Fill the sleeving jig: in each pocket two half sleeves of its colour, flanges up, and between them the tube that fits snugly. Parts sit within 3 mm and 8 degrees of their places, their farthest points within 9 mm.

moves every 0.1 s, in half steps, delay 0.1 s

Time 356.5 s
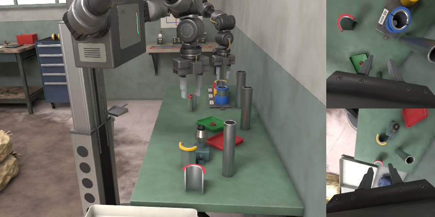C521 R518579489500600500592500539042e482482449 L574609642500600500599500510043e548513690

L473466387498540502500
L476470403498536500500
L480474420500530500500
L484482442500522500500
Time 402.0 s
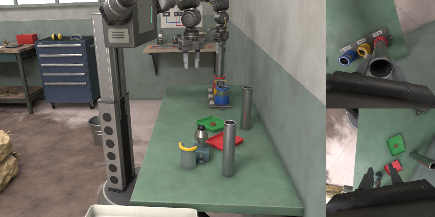C521 R528579592500600500593500537042e491482551 L588591738500600500568500573053e563498788

hold
L500506500
L500518500
L498538500e507516493
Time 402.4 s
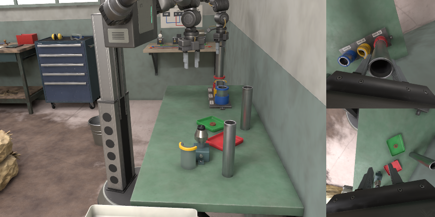C521 R528579592500600500593500537042e491482551 L588593738500600500568500573053e563498788

L498552500
L500560500
L500562500
L500558500
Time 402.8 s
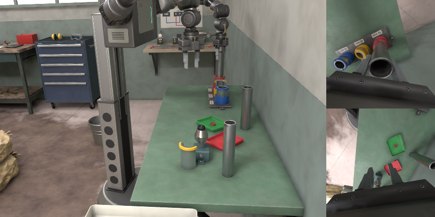C521 R528579592500600500593500537042e491482551 L588603738500600500568500573053e564503786

L498552500
L498538500e504534497
L498526500e501528504
L500512500e500518502
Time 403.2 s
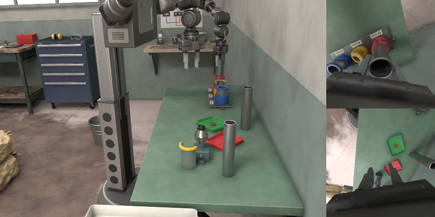C521 R528579592500600500593500537042e491482551 L588612738500600500568500573053e566510785

L498512500
L500514500
hold
hold
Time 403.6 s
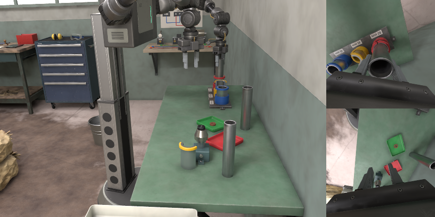C521 R527579592500600500593500537042e491482551 L588612738500600500568500573053e566512785

hold
L498514500500500500512
hold
hold
hold
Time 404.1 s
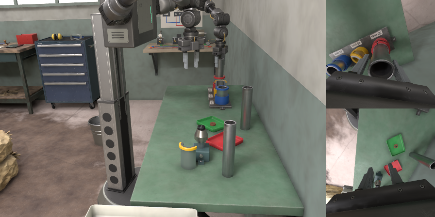C521 R527579592500600500593500537042e491482551 L587614738500600500568500573065e566513785

R499500496500504500500 L500492500500500500510
R495504487500508500500 L498478500
R494514471500518500500 L498458500
R492522451500532500500 L500436500
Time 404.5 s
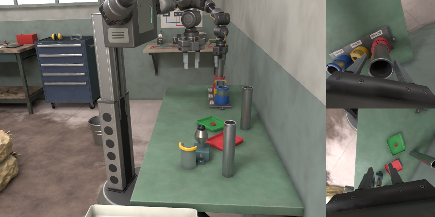C521 R527580590500600500594500534042e490482551 L587612738500600500568500573075e566512785

R491534428500548500500 L498426500
R489542406500562500500 L493430504
R485550395500570500500 L477450515500502500500
R483552389500576498500e439564451 L454476532500504500500e474484542
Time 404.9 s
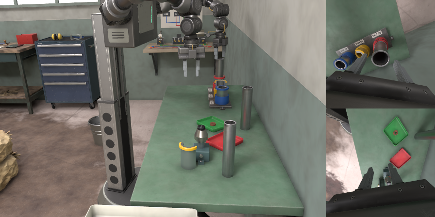C521 R526586576499600500600501500042e484488544 L587599739500600500568500573075e564505788

R481554388498580498500 L441510541500504500500
R481554386498580500500 L443540540500504500500
R480554384500580500500 L459556529500504502500
R480556382500580500500 L475556517500506502500
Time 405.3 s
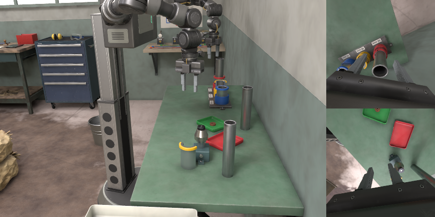C521 R522597554500600500586501449042e472500536 L576601746501600500570500571075e559505797

R479558380498580500500e457554478 L487542509
R481558386498578500500e475552487 L494522501500504500500
R482560393498580498500e484548491 L496508501
R488562402498580498500e502544498 L498502500
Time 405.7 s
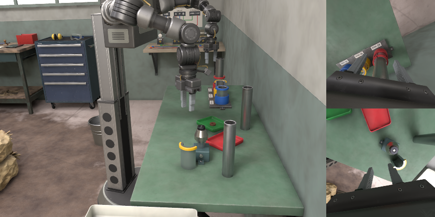C521 R518608531499600501547501412042e465510532 L574609747500600500573500569075e558511798

R489564408498578498500e510548500
R495564415500576498500e522546506
R497562425500570498500e526548509
R499556437500560500500
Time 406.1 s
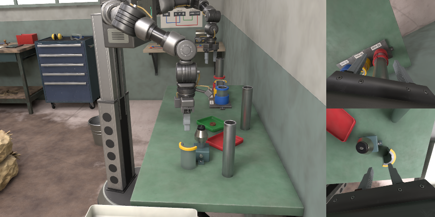C521 R516621513500600501496501400042e466519532 L574609748500600500573500569075e558511798

R498546451498546500500
R501536465498534498500
R499526478498522498500
R502514491500510498500
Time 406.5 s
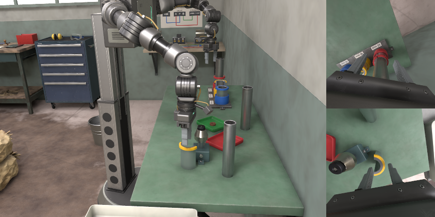C521 R515630504500600500467500406042e472527535 L574609747500600500573500569075e558511798

R502506498500504500500
hold
R500500500
hold
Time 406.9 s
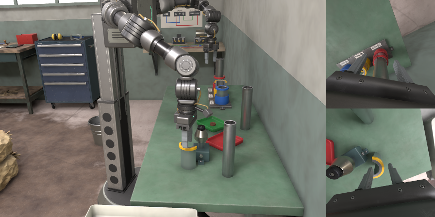C521 R516631503500600500464500407042e474529536 L574609747500600500573500569075e558511798

hold
hold
hold
L502502502
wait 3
R496506501500502500500
R494516501500504500500
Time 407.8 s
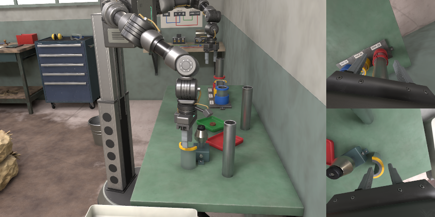C521 R516631503500600500464500407042e474529536 L574609748500600500573500569075e558511798

R494528501500504500500
R498534500
R500532500
R500526500
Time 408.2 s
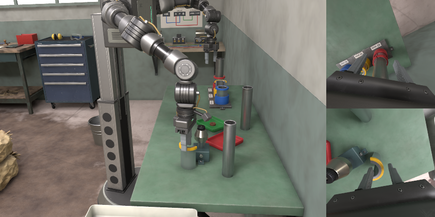C521 R515635503500600500462500408042e474532536 L574609748500600500573500569075e558511798

R500514500
R500508500
hold
hold
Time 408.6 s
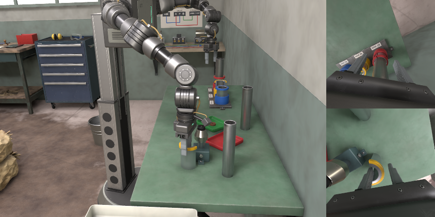C521 R515639503500600500462500408042e475535538 L574609748500600500573500569075e558511798

hold
R500500500500500500468
hold
hold
hold
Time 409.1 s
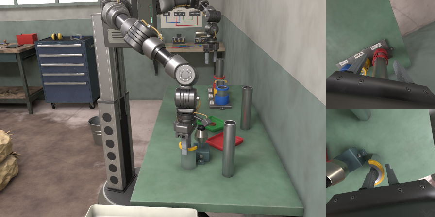C521 R515639503500600500462500408022e476535538 L574609748500600500573500569075e558511798

hold
hold
R500492500500500500493
R500482500
R498466500
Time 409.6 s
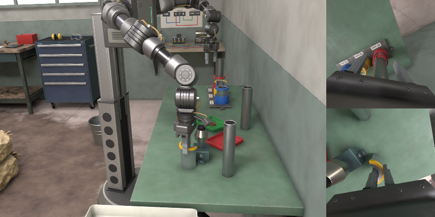C521 R515639503500600500462500407017e475535538 L574609748500600500573500569075e558511798

R495450505500502500500
R479442519500506500500
R458446535500510500500
R439456560500514500500
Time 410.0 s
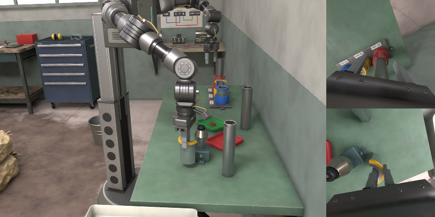C521 R514632504500600500461500408017e471529534 L574609747500600500573500569075e558511798

R434468585502516498500
R445478609502516500500
R469484627502516500500
R494492640502514500500e489498498
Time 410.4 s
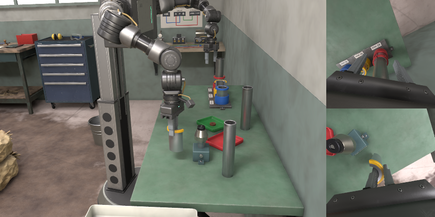C521 R502626518500600499451499413017e451524529 L574609747500600500573500569075e558511798

R511496645502512500500e523502503
R518500647502510502500e549510508
R515498642502512502500e560514512
R509500641502514500500e569514516
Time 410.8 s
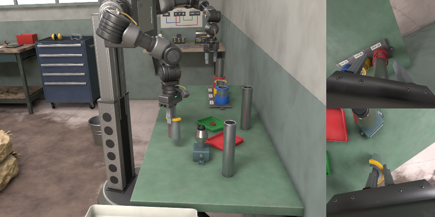C521 R502625545500600499444499417017e453524529 L574609748500600500573500569075e558511798

R504500636502516500500 L498498500
R501500626502514500500
R502502608502512500500
R501502586502510500500
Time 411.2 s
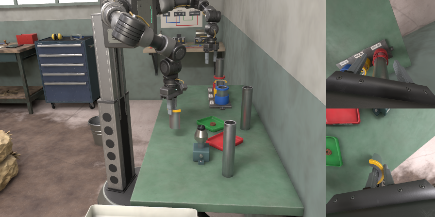C521 R503626572500600500436500423017e467528533 L574609747500600500573500569075e558511798

R499504564502508502500
R498500541
R498500521500502500500
R500498510500502500500
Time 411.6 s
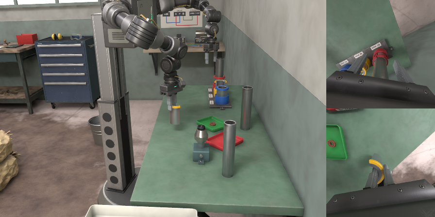C521 R504627585500600500432500426017e477531537 L574609748500600500573500569075e558511798

hold
hold
hold
B502500504
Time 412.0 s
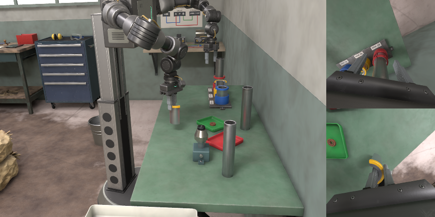C521 R504627586500600500432500427017e479532538 L574609747500600500573500569075e558511798

B507500515
B515500530
L503502504 B523501543
R509496506 B528501551
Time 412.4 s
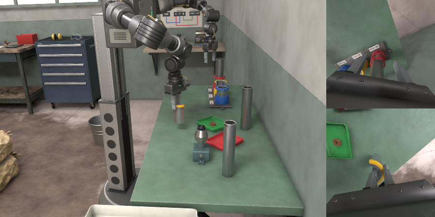C521 R511627589500600500436500423017e490532539 L573608754500600500569499573075e555511804

L505504505 B532501557
B534501563
B534501565
B532501562
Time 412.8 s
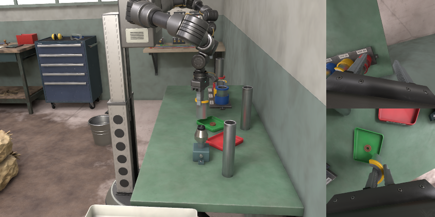C521 R543627601500600500451500413017e530532548 L573609774500600500554500584075e545511820

L496500503 B528501555
B521500543
B514500529
R493496495 L495496495 B507500515
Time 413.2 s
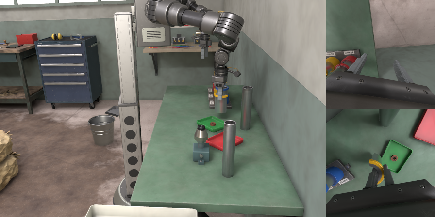C521 R569627616499600500466499406017e564532562 L569610792500600500539500592075e534511832

L494494493
R493496493
hold
hold
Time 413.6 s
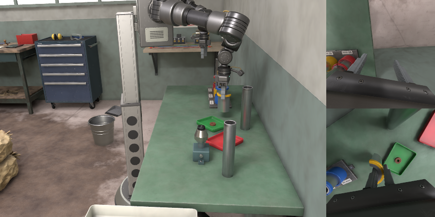C521 R571627618500600500468500405017e568532564 L568609794500600500538500593075e533511833

hold
hold
hold
hold
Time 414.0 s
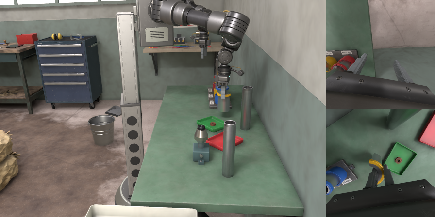C521 R571627619500600500468500405017e569532564 L568609795500600500537500593075e532511834

hold
hold
R502490510500498500500
R504482520500496500500
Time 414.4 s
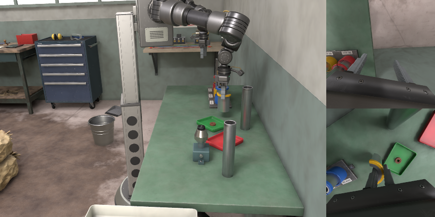C521 R571627618500600500469500405017e569532564 L568609794500600500537500593075e532511834

R506470540500492500500
R510458557502486500500e542468557
R517444580502482500500e557450580
R520434596500478500500e563436597 Le498500500
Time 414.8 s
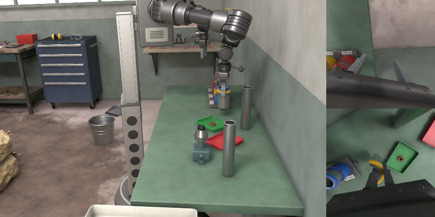C521 R572623625500600500474500404017e574529570 L568609794500600500537500593075e532511834

R521430610500476500500e565422615
R521430614500476500500e553426620 Le500496500
R522436618500478500500e541438618
R521444620502482500500e529456619
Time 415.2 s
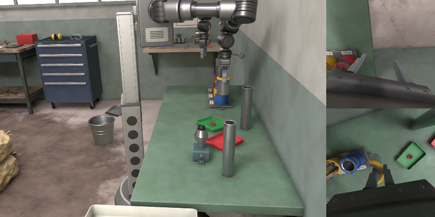C521 R577610645500600499489499401017e586515591 L568609794500600500537500593075e532510834

R519452623502484500500e521458620
R522458626502484498500e512446628
R520474627502484500500e505462625
R520486625502484500500e498480621
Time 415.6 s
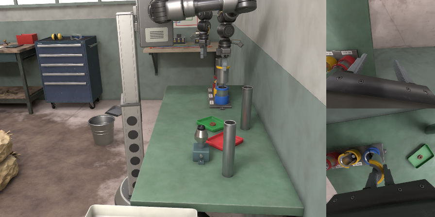C521 R581602668500600499501499400017e590506615 L568609794500600500537500593075e532511834

R514512609502486500500e497512603
R512534587502488500500e494530589
R508556560502492500500
R507562535
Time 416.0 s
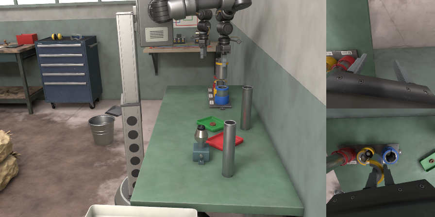C521 R584603691500600500511500401017e590507637 L568609795500600500537500593075e532511834

R503556516502498500500e498556521 Le498500500
R501540504500498500500
R500524498
R500512498
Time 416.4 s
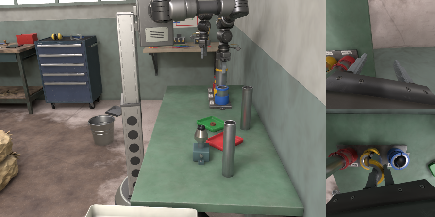C521 R585614696500600500513500401017e589516642 L568609794500600500537500593075e532511834

R498504498
hold
hold
hold
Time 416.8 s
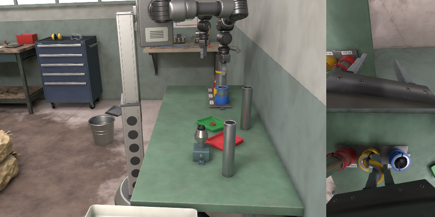C521 R585617696500600500513500401017e589518643 L568609794500600500537500593075e532511834

R500500510
R502506520
R502514528
R501518526
R500522518
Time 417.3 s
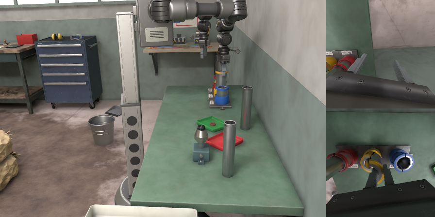C521 R585619699500600500513500401017e588520646 L568609794500600500537500593075e532511834

R499522506
R499522496
R498522492
R499524494
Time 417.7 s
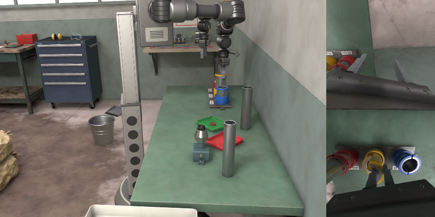C521 R585624701500600500513500401017e588524648 L568609795500600500537500593075e532511834

R497526496
R498534498
R500540502
R498538502
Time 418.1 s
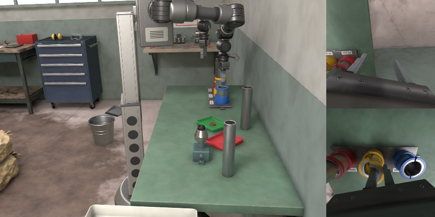C521 R585630700500600500513500401017e587528648 L568609795500600500537500593075e532511834

R498530502
R498516502
R500506500
R500506500
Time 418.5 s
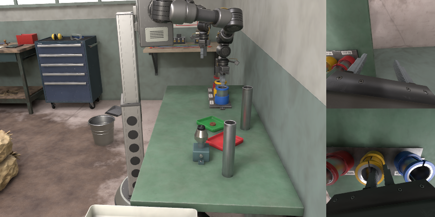C521 R585636701500600500513500401017e586533650 L568609794500600500537500593075e532510834

R500506500500502500500
hold
hold
R500510500500500500512
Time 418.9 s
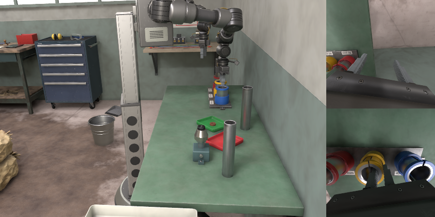C521 R585636701500600500513500401017e586533650 L567609794500600500537500593075e532511834

hold
hold
hold
R500496498500500498510
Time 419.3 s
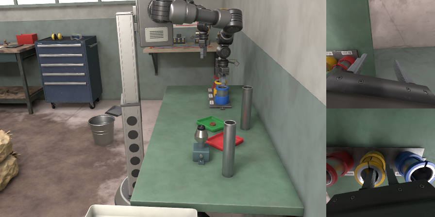C521 R585637701500600500513500401029e586534650 L568609794500600500537500593075e532511834

R498486498
R500474498500500500538
R501456496500502500500
R502442491500504500500
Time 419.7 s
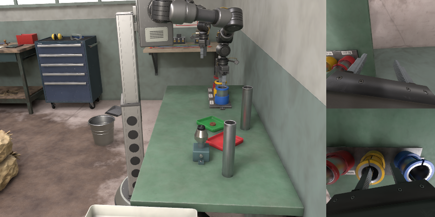C521 R585634701500600500513500401060e586532650 L567609794500600500537500593075e532511834

R502438469500512500500
R504440442500522500500e518452441
R508442411500532500500
R512442389500540502500
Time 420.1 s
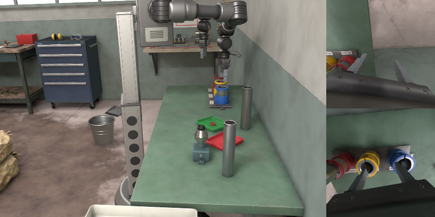C521 R586622693501600500502500400077e589524642 L568609795500600500537500593075e532511834

R513446375500546502500
R512448371500546502500
R509454367498548500500
R509458367498546500500e479464370
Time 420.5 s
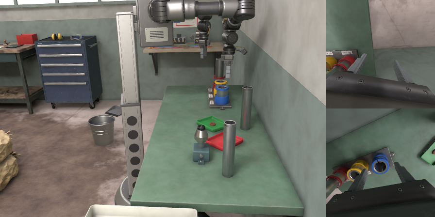C521 R588611669500600501473501404077e591516618 L568609794500600500537500593075e532511834

R507462366498546500500e469466370
R506462362500546500500e457466362
R505464364500546502500
R504466362500546502500
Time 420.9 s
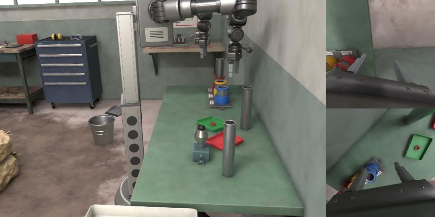C521 R590604643501600500444501417077e585510592 L568609795500600500537500593075e532511834

R505476364498544500500
R509482363498544500500
R511490367498542500500e425496405
R511498377500540500500e428500419
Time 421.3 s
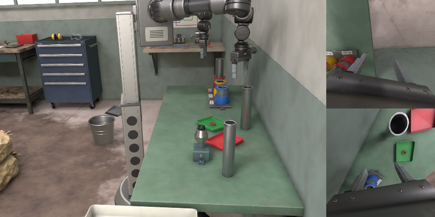C521 R592599616500600500421500438077e572507567 L568609794500600500537500593075e532510834

R511504394500534500500
R510506408500528500500
R508508431498520500500
R506508452498514500500
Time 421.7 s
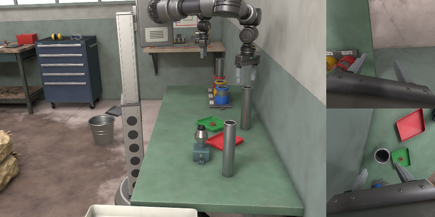C521 R594600596500600501410500457077e559508553 L567609794500600500537500593075e532511834

R505506474
R502506489500504500500
hold
hold
